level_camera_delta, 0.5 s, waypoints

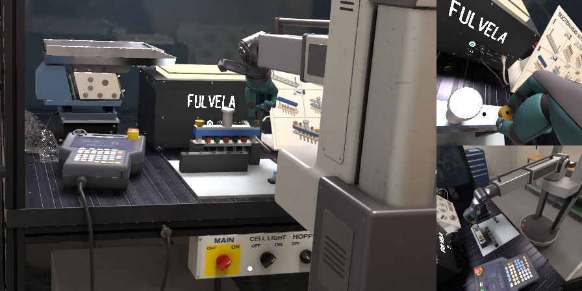R 119 381 1894, 1 100 0, 24 0 97, 5, tips 17 31 122, 16 66 123, 7 35 80, -8 31 74, -18 32 64. Base. Camera 509, 1 23 97, 100 -6 0

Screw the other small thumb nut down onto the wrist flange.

R499500500500500500499t484502499i514498499m500500500r500500500l500500500 B500500500
